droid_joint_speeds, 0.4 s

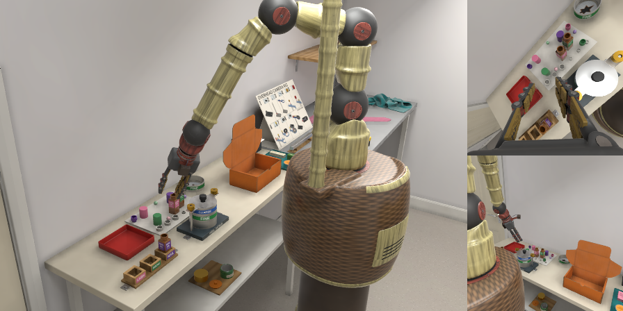R joints -54 -1 70 82 -72 22 -31, 435 388 180, 48 7 -87, -39 -87 -28, 48. Torso joints 375. Base. Camera -750 1131 913, 69 -60 -40, -65 -76 1

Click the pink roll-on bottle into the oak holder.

[0.50, 0.67, -0.79, 0.17, 1.14, -0.18, -0.51, 0.64, 0.000, 0.000, 0.000, 0.000]
